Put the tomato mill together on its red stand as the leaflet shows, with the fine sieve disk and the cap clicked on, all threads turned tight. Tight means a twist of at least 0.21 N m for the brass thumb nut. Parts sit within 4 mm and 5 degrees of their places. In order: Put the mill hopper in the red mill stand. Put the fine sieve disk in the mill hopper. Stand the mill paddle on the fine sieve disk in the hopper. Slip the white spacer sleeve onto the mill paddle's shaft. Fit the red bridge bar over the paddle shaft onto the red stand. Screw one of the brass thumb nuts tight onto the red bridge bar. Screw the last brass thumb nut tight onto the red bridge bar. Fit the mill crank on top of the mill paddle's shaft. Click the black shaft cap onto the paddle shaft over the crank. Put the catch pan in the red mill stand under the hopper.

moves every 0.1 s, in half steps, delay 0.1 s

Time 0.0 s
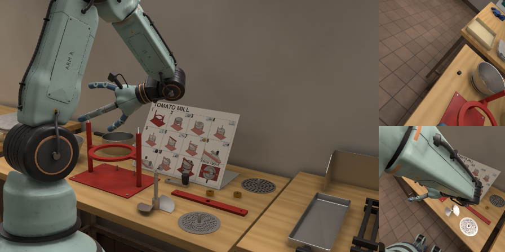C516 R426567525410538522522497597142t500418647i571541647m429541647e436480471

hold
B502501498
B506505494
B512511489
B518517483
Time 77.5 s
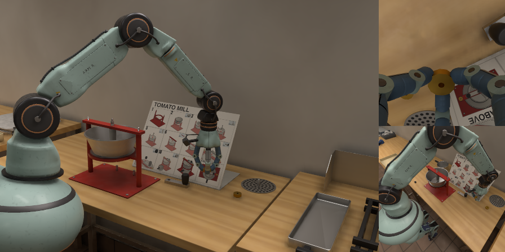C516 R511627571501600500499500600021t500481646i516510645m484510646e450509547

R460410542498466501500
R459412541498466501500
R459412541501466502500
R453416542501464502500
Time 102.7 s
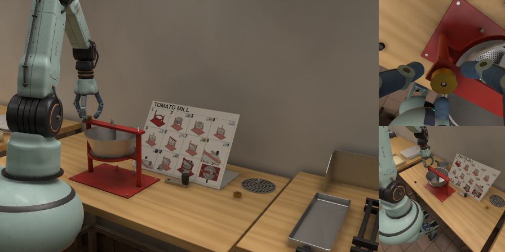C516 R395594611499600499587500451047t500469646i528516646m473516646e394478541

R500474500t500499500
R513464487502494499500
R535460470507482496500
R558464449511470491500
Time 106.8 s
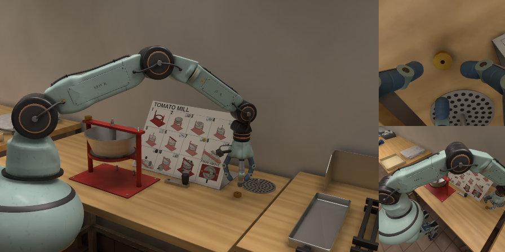C516 R540637564500600499502501600047t500468646i528516646m473516646e467532544

R500554500t500504499i495497499m505497499
R498550501503500501500t500513495i484491493m516490493
R500538500t500495503i506504504m493504504
R500524500500500500500t500494503
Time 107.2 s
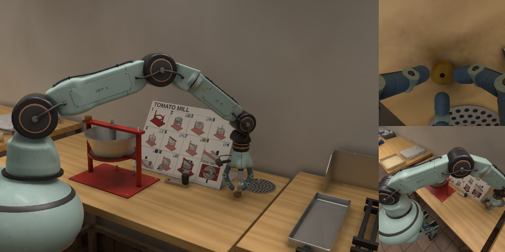C516 R540647564500600500502500600027t500477644i518510643m483510643e469538544

Ri512507506m489507505
Ri508504503m495503501
R500500500i503501501
Ri500499500
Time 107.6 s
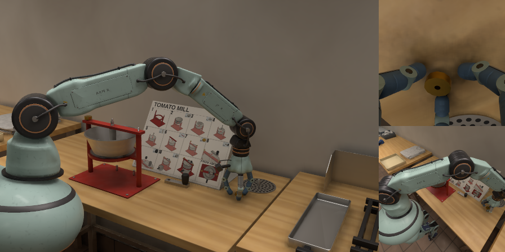C516 R540650564500600500502500600042t500471647i525515647m475515647e470540545

Ri498499499
hold
Rt500506500i495497500m504497500
hold
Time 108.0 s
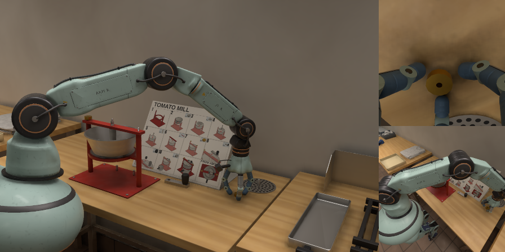C516 R540650564500600500502500600042t500471647i525514647m475515646e470540545

Rt500506500i495498500
Rt500506500i495497500m504498500
Rt500506500i495497500m504498500
Rt500506500i495497500m504498500
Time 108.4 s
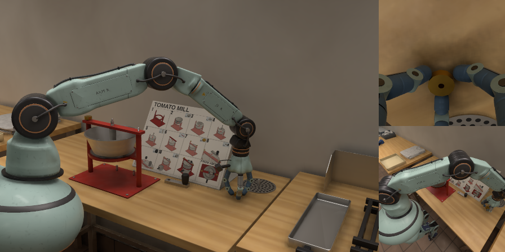C516 R540650564500600500502500600028t500479647i519511647m479512647e470540545

Rt500501500i495497500m501500500
Rt500507497i491495496m508495497
Rt500519490i477487486m523486487
Rt500529482i467481473m535480474
R500498500t500530480i465480470m537478470
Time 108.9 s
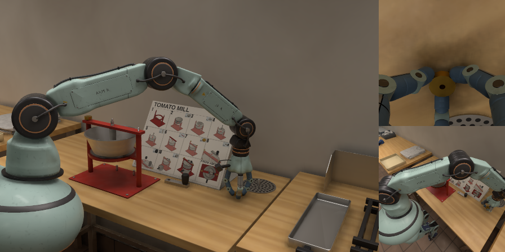C516 R540650564500600500502500600022t500483647i516509647m481511647e470540545

R500484500t500529481
R500468500t500528482i466482472
R500456500m537477470
R500450500i465482472
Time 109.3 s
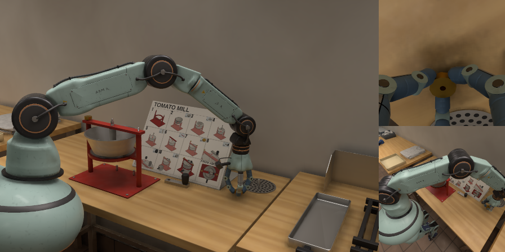C516 R540647564500600500502500600020t500484645i515508646m481512646e469538544

R499458498
R499470498
R500484500
hold
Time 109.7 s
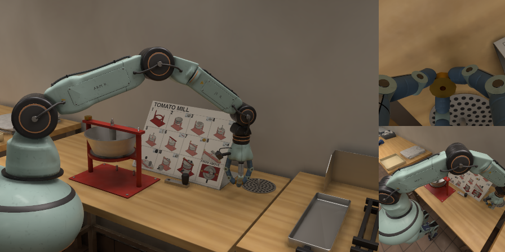C516 R540639564500600500502500600020t500484645i515508646m481512646e467532544

hold
hold
R487484510500488500500i465483472m536477469
R472466524500472500500
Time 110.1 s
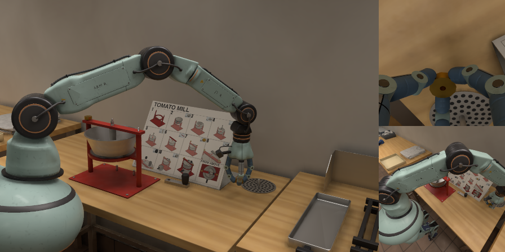C516 R540638564500600500501500600020t500484645i515508646m481512646e467532544

R456448536500460500500
R442440539500452500500
R432436538500448500500
R427436537498448501500
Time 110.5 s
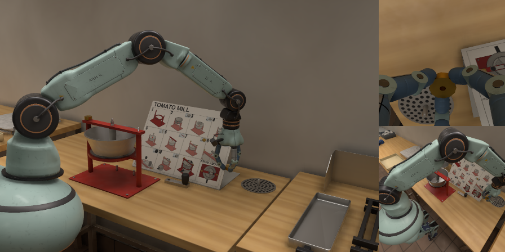C516 R530626572500600500470500595020t500484645i515508646m481511646e460521547

R422438533498452501500
R416442527498454501500
R411446523499458503500
R409450519499460503500
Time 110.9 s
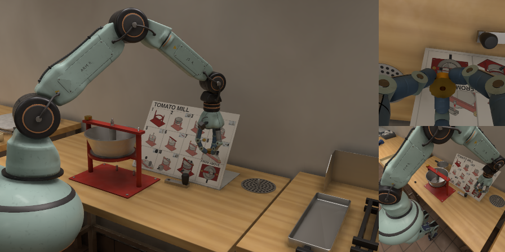C516 R512613579501600500438501579020t500484645i515508646m481511646e446505548

R408452513501462502500t499527483i465484472
R406452510501462502500
R404454504499464503500
R405458501498466501500
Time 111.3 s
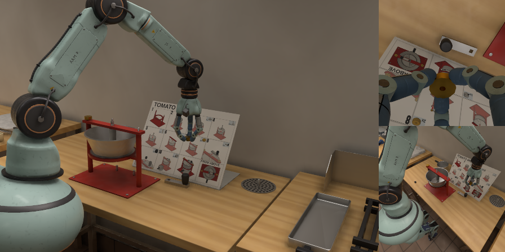C516 R492603582500600500418500558020t500484645i514509646m481511646e431492546

R405460496498468501500
R402460491499468503500
R401460487499470503500
R404464488499472503500
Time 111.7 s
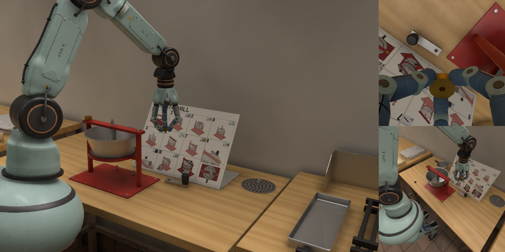C516 R471594581500600500407500536021t500484645i513510645m480510646e414482540

R408466487499472503500
R418470488501476502500t499527484i467482474m539479469
R441486491501484502500t499527484m539480469
R466504494498490501500t499527483
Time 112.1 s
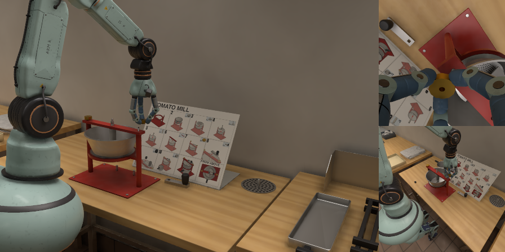C516 R452587578500600500402500517021t500484645i513510645m480510646e399476530

Rt499527483
R498504501t499527483i467482474m539479468
R500500500501500502500t499526483
R500500500t499526483
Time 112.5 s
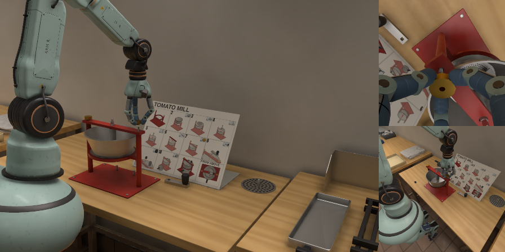C516 R449588578500600499401500514020t500484645i514509645m480511646e397475528

Rt499526483
Rt499526484
Rt499526484i467482474m539480468
Rt498526484
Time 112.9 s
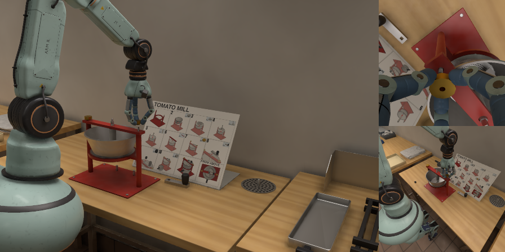C516 R449588578499600500401499514020t500485645i514509645m480511646e398475528

Rt498526484
Rt498526484
Rt498526484
R502502499505500501500t498526484
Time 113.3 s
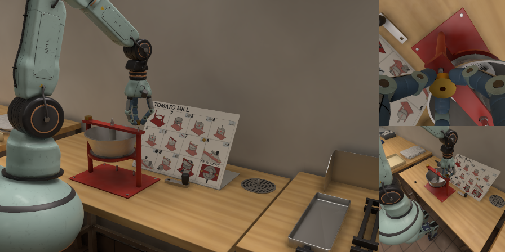C516 R449588578499600500401499514020t500485645i514509645m481512646e398475528

R503506498508500502500t498526484i467483474
R503508498508500502500t498526485m538478468
R503508501t498526485
R503508501t498526485i467484475
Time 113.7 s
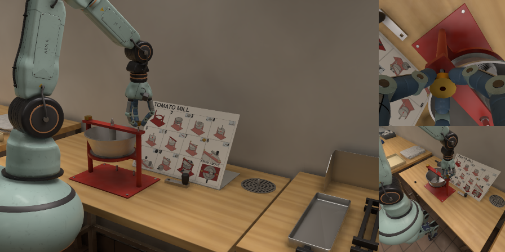C516 R450589577498600505401497514020t500484646i515509645m481511646e398475528

R500510500t498526484
R500510500t498526484m538479467
R500510500t498526484
R500512500t498526484
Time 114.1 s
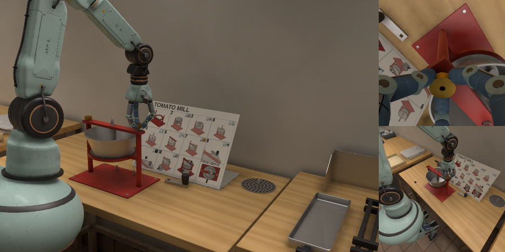C516 R450592577498600505401497514020t500484646i515509646m481511646e399476529

R500512500t498526484
Rt498526484
Rt498526484
Rt498526485
Rt498526485
R500502500500504500500t498526485i467485476
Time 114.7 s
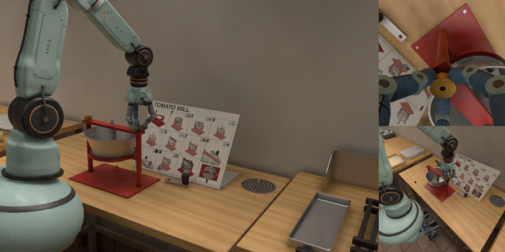C516 R450593578498600504401498514020t500484646i515508646m481512646e400476530

R500502500495526499500t498525485m538478468
R498502501490554499500t498526485
R497502499491582501500t498525485
R496502500497604502500t498526485
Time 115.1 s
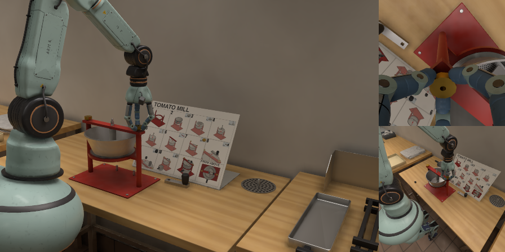C516 R450593578499600501406499534020t500484646i515508646m482512646e400476530

R495502499500614500500t498526485i466486476m537477468
R495502499500616500500t498526484i466487476m536477468
R494502501500616500500t498526484
R494502501498614501500t498526484
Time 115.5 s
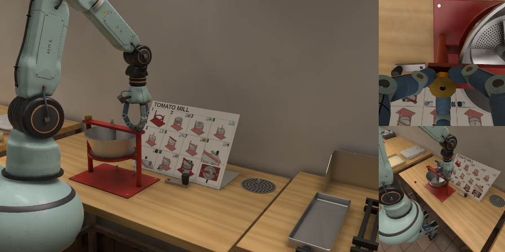C516 R449593578499600500459500591020t500484646i515508646m482512645e400476530

R495502503498616501500t498526484i466487476
R495502503500616500500t498526484i466487476m537477468
R496502505500616500500t498526484
R496502505500612500500t498526484
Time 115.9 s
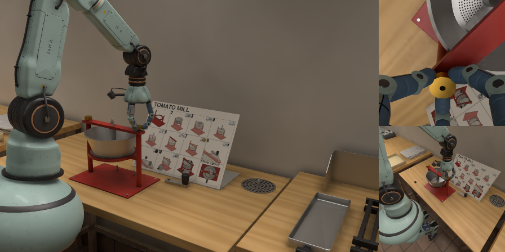C516 R449593578500600499542501591020t500484646i515508646m482512645e400476530

R496502505500596500500t498526484m537477468
R498502504501572502500t498525484
R498502504501540502500t498525485
R498502504500514500500t498525485i467487476
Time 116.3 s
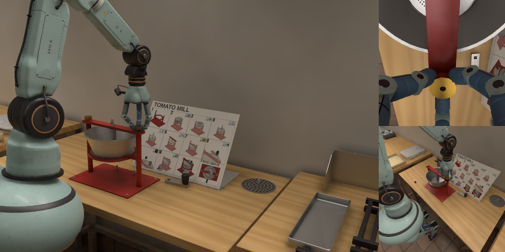C516 R448593579499600500590501543020t500485645i515509646m481512646e400476531

Rt498525485
Rt498525485
Rt499519489i475488484m530481478
R499502503t500507497i490496496m512493495
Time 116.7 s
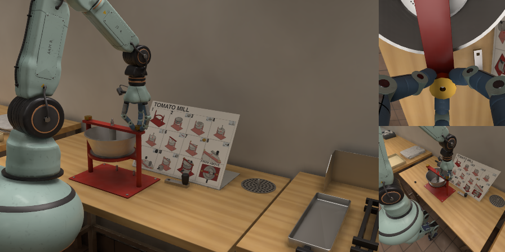C516 R448593579499600499593501537021t500485645i514509646m481511646e400476531

R503500501t500499500i501500500m500501500
R510500501t500497500i503501500m498502500
R515498502t500496500i504502500m497503500
R521496504t500487499i512508500m489507500
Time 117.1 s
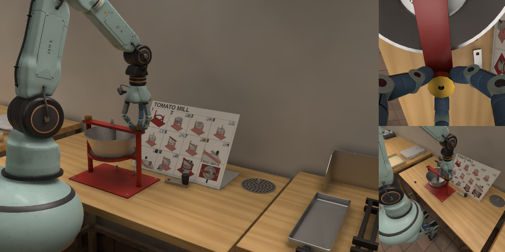C516 R449593579499600500593501537027t500479647i517510646m479512646e400476531

R521496504t500487499i511506500m493504500
R516498516t500490498i508504500m496501500
R510498529t500495499
R515500533
